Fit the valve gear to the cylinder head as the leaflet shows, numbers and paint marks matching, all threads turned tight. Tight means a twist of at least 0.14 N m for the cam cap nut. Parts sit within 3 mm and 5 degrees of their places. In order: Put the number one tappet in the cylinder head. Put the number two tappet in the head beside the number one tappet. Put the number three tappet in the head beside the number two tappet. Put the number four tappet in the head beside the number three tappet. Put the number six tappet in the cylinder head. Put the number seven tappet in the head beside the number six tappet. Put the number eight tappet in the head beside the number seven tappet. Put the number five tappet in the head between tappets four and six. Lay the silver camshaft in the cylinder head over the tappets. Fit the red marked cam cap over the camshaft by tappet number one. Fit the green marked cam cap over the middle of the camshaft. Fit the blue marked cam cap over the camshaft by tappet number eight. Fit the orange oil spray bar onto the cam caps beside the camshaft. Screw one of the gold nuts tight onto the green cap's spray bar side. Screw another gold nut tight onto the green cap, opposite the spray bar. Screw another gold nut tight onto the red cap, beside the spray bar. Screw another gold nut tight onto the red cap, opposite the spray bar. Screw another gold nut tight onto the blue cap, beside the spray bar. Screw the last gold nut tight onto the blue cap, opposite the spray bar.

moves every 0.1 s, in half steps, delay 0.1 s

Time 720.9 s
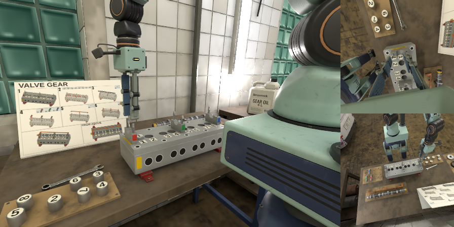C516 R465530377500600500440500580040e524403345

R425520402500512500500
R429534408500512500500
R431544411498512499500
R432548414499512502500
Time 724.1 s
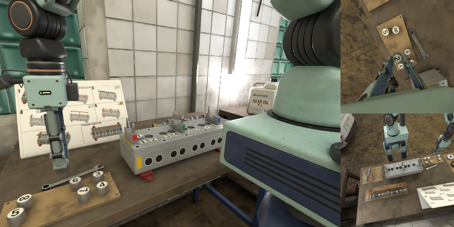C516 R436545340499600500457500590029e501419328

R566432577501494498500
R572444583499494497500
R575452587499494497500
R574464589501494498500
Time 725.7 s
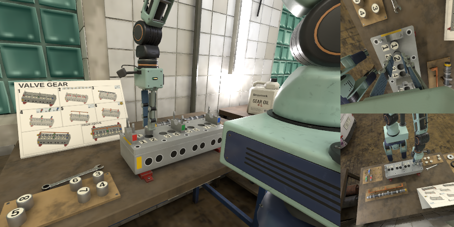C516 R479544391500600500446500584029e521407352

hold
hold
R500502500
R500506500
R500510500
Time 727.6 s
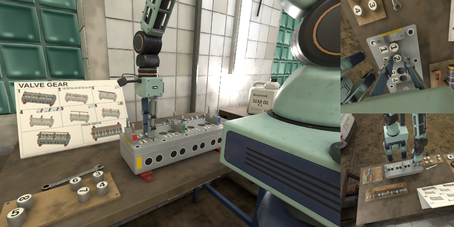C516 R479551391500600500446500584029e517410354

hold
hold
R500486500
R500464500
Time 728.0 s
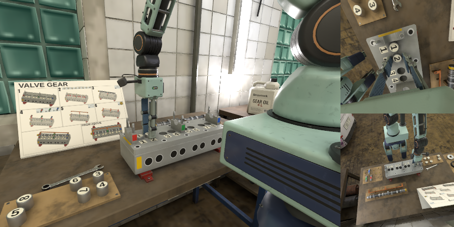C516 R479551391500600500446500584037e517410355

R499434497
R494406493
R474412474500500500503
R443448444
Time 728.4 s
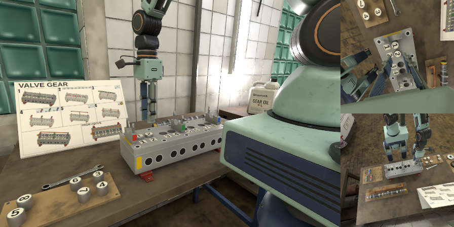C516 R478535390499600500446499584037e525404349

R420482422e474506463
R410498413e459516464
R417518418
R423544425
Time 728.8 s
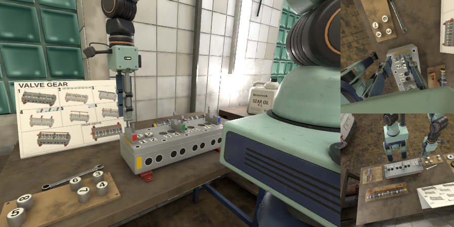C516 R461531373500600501446500584040e522404341

R435572437
R448594448
R465600464
R480594481
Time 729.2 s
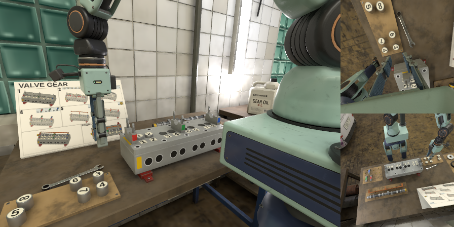C516 R448547360501600500446500584040e508413338

R492576494
R498558499
R500536500
R502520501
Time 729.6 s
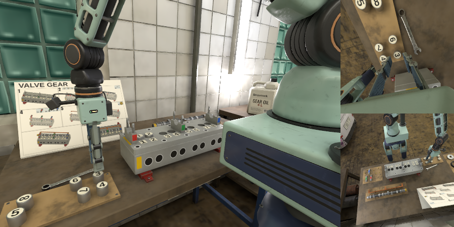C516 R446563358501600500446500584040e498423340

hold
R500502500
hold
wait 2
R500512500
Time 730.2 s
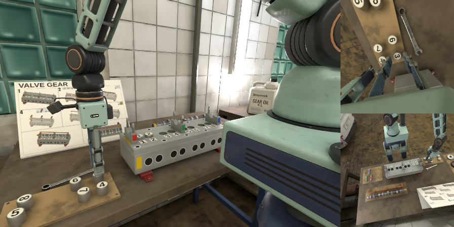C516 R446564358500600500446500584040e497424340

R500522500
R500522500
R500516500
R500510500
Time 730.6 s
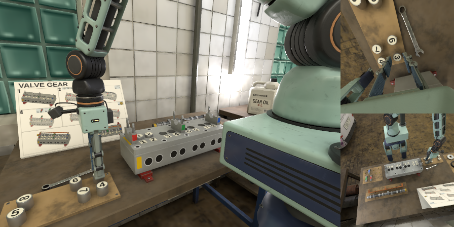C516 R446567358500600500446500584040e495426341

R500506500500500500483e494506493
hold
hold
R499500502
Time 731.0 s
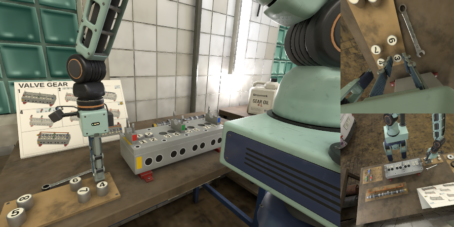C516 R446569358500600500446500584030e494427340

R499496502
R500478500500500500492
R502452501
R502422501
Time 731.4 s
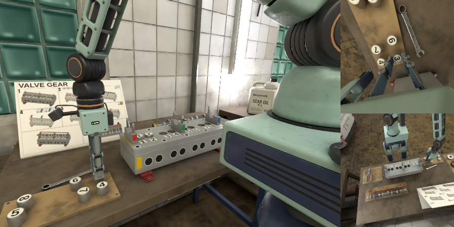C516 R446568358500600500446500584029e495426340

R503400503
R513388512
R524390521
R538398533
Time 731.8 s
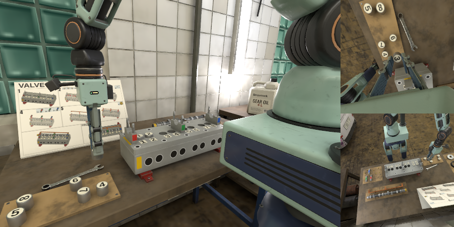C516 R447547359500600500446500584029e506414338

R553410545
R566432560
R579458571e556472512
R585482578e546480515
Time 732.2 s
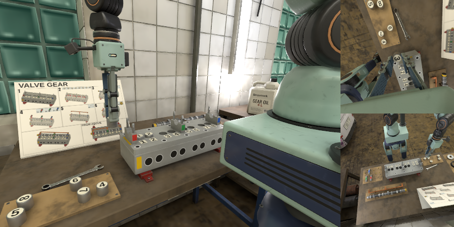C516 R458528369499600500446500584029e522404340

R587496577e537486520
R587500579e534488523
R585502578e528492522
R579520571
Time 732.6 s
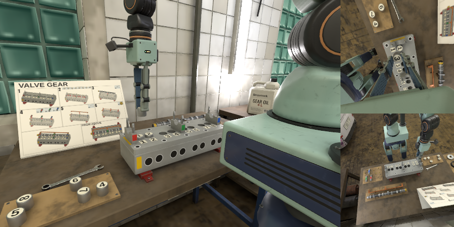C516 R477526386500600500446500584029e531400344

R567542558
R539562536
R514572512
R500560500
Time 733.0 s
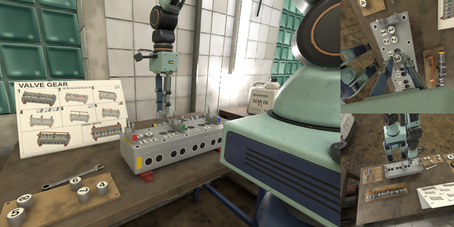C516 R491532398500600499446500584029e531402351

R498542499
R500522500
R500510500
R501504498
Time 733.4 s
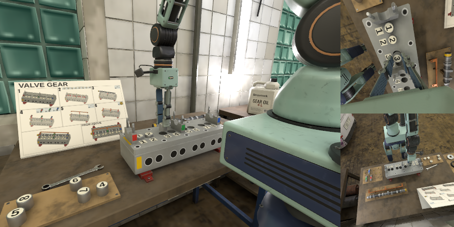C516 R491544399500600500446500584029e526406355

hold
hold
hold
R498504499
R500510500
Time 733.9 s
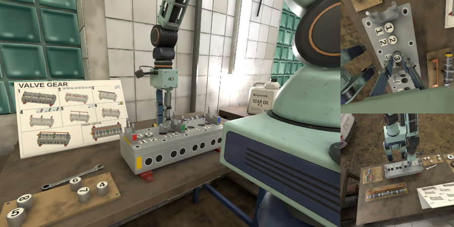C516 R491545399500600500446500584029e525406355

R500512500
R500510500
R500510500
R500512500
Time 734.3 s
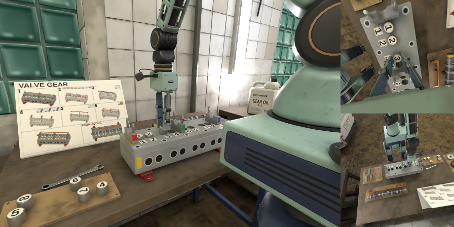C516 R491547399500600500446500584029e524407356

R500512500
R500510500
R500510500
R500510500
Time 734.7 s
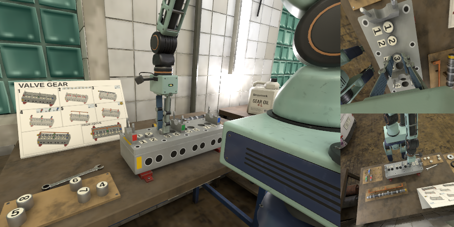C516 R491550398500600500446500584029e523408358

R500506500
hold
hold
R500502500500500500510
R500502500500500500508
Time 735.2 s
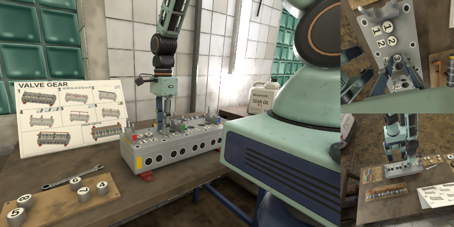C516 R491551399500600500446500584029e522409358

hold
hold
R500486500
R500462500
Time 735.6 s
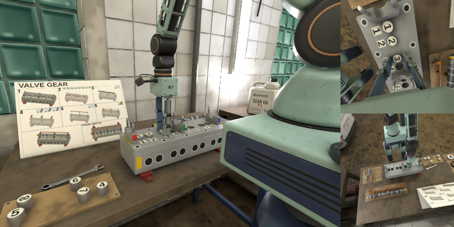C516 R491551398500600500446500584037e522409358

R498432495500500500503
R493404491
R475412466
R451450430e512482449
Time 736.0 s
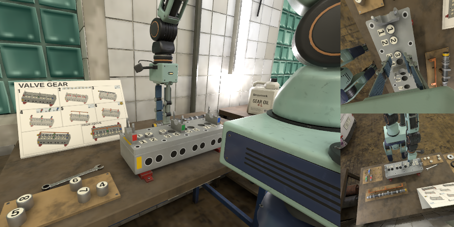C516 R490537398500600500446500584040e530402352

R431482405e489494452
R425496398
R428500397
R428504397
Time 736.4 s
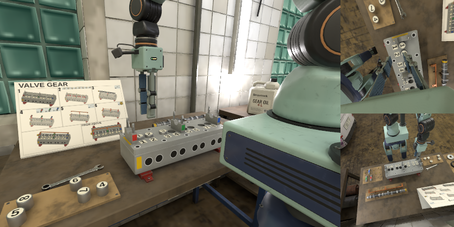C516 R477530380500600501446500584040e530400342

R428516401
R430538407
R440566419
R453590435
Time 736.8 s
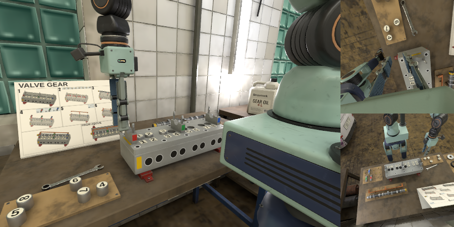C516 R462534358501600501446500584040e522403335

R467600454e425552487
R480598475e433552494
R492584488e447544502
R496560498
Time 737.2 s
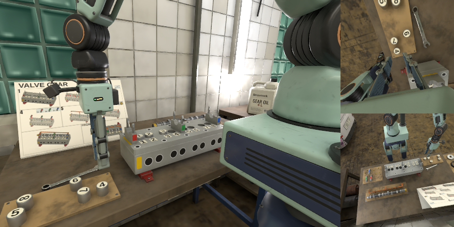C516 R454555347501600500446500584040e505415332

R499536502
R499520502
R502510501
hold
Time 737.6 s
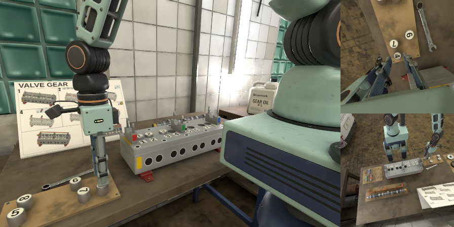C516 R454564346500600500446500584040e500420333

hold
hold
R500510500
R500522500
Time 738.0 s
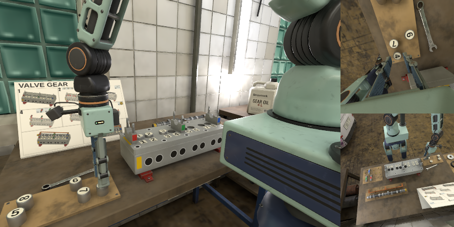C516 R454565347500600500446500584040e500420333

R498522499
R498516499
R500510500
R500506500500498500483
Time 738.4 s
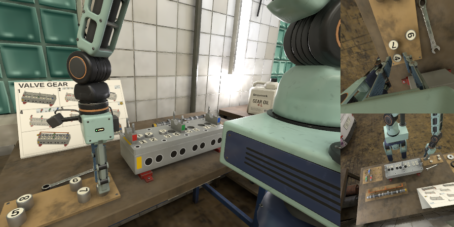C516 R454569346500600500446500584040e497423334

hold
R502502501500500500500
R502500501
R502496501
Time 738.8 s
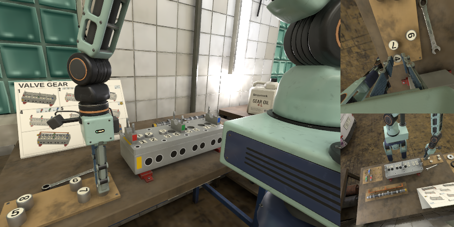C516 R454569346500600500446500584029e497423334

R500474500500500500491
R500446500
R501412503
R506390507
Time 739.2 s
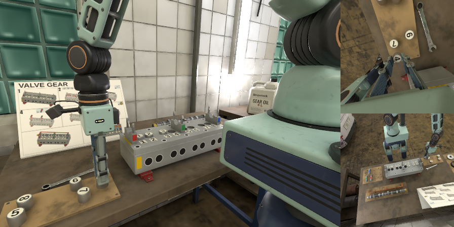C516 R454561347500600500446500584029e500419334

R516380519
R528384533
R542396552e580452505
R554414570
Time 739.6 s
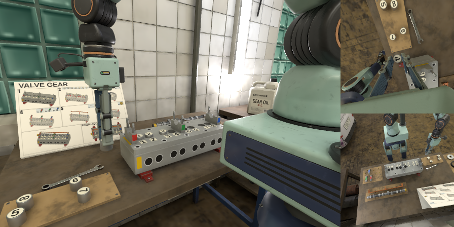C516 R458536352499600500446499584029e517406333

R567446584
R575474596
R579492602
R579498602
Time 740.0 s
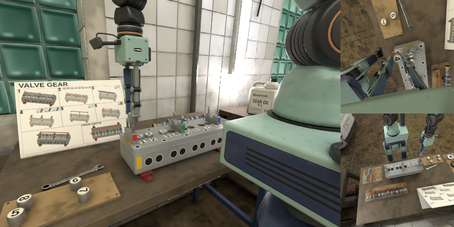C516 R471526368500600500446500584029e531399337

R578500599
R580502600
R578510599
R571524590
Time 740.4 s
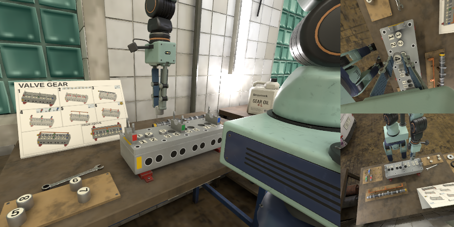C516 R490526393500600499445500584029e537398344

R545554559e471520538
R520578525
R504572506
R500550500
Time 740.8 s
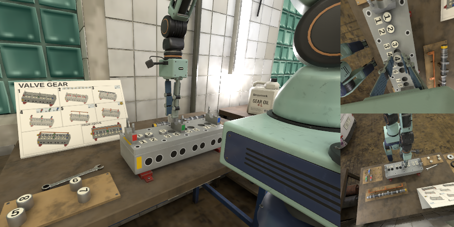C516 R499539404501600499446501584029e532402353

R499528497
R499516497
hold
hold
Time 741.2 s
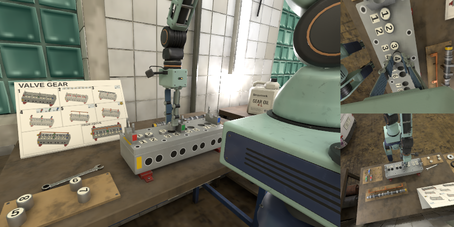C516 R499545404500600500446500584029e528405357

hold
R500502500
R500508500
R500510500
R500510500
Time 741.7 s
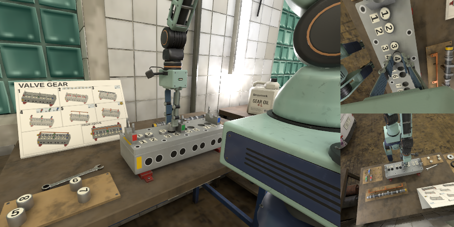C516 R499545404500600500446500584029e527406357

R500510500
R500512500
R500512500
R500512500
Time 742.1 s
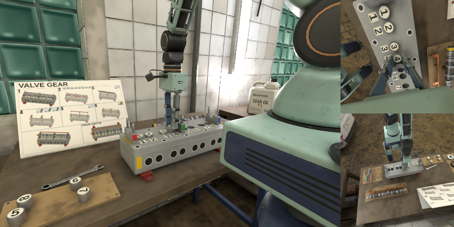C516 R499548404500600500446500584029e526407359

R500510500
R500510500
R500508500
hold
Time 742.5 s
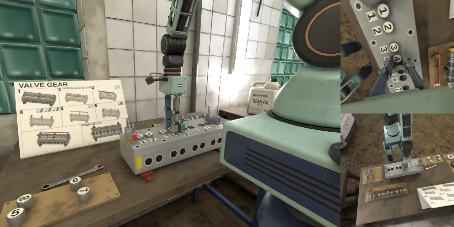C516 R499550404500600500446500584029e525408360

hold
R500502500500500500510
R500502500500500500508
hold
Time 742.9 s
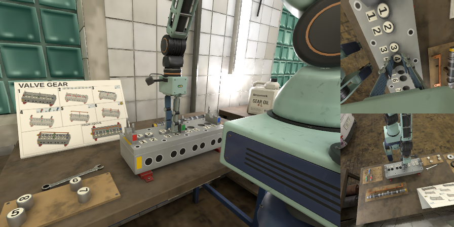C516 R499551404500600500446500584031e525408360

hold
R500488500
R500466500
R497436497500500500503
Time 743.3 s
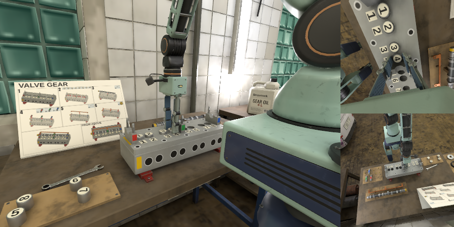C516 R499550404500600500446500584037e525408360

R490406492
R469408476
R437446448
R411480427e477500460
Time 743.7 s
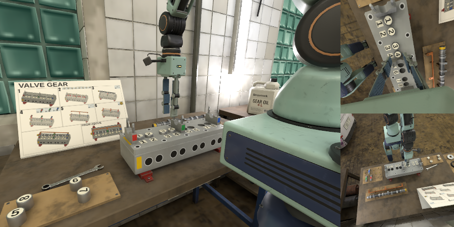C516 R497535402500600500446499584040e533401351

R402498419
R401500420
R403500421
R403506421
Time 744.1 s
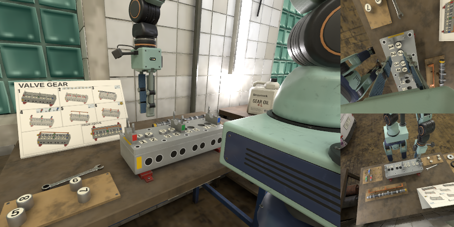C516 R475530384501600501446500584040e527402343

R403516421
R406530423e440532473
R407544425e433540473
R414560430e430548476
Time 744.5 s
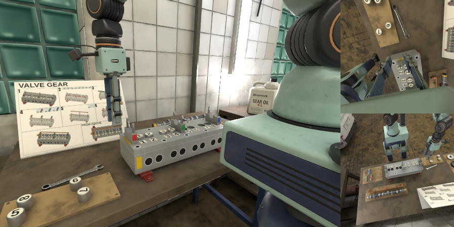C516 R455534367501600500446500584040e515407338

R422576438
R436584450
R456588465
R476580479
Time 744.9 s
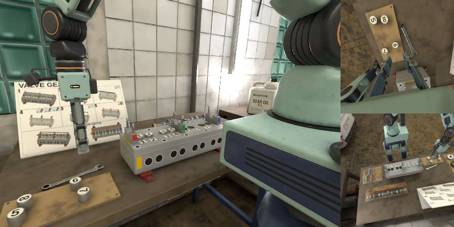C516 R438549353502600500446501584040e499420333

R488560493
R496540498
R499522502
R499510502
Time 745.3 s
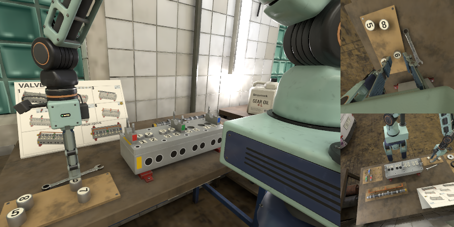C516 R434563350501600500446500584040e492429333

R499504502
hold
hold
R500498500
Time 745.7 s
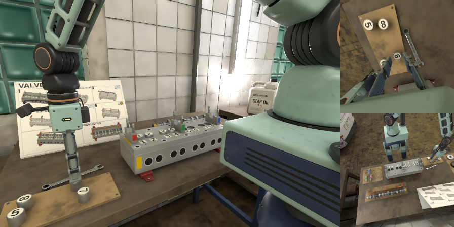C516 R434564350500600500446500584040e491430334

hold
hold
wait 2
R500512500
R498522499
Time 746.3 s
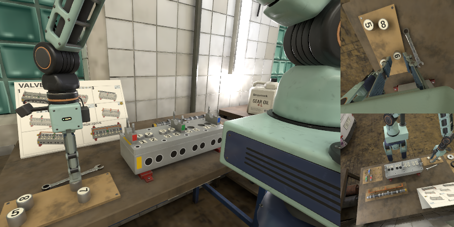C516 R434564350500600500446500584040e492429333

R498524499
R500518500
R500510500
R500506500500500500483
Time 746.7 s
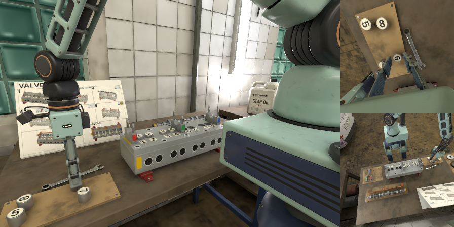C516 R434568350500600500446500584040e490432334

hold
hold
hold
hold
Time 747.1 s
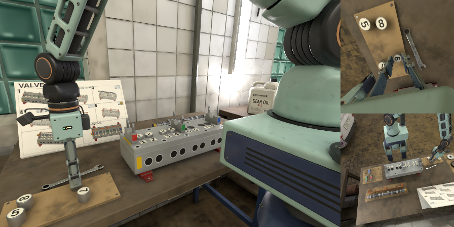C516 R434569350500600500446500584029e489433334

hold
R501496498500500500492
R501478498
R502452501
R506422507e536452491
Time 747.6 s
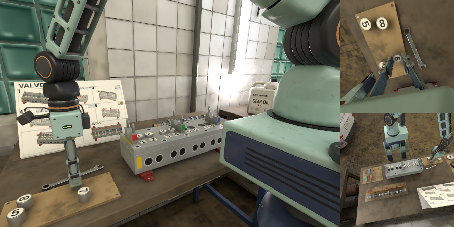C516 R434568350500600500446500584029e490431334

R513400512e548442489
R528392520
R543398533
R559412546
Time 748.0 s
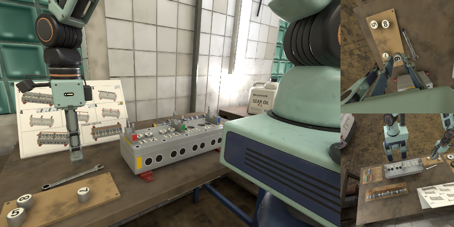C516 R437548353500600500446500584029e501419333

R572426556
R582438564
R585452567
R589468569
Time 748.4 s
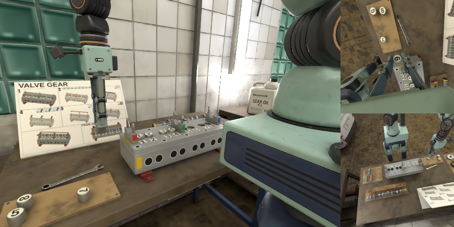C516 R452531364499600500446500584029e517407337

R592480570
R595490574e546480515
R593496573e538486513
R593500573
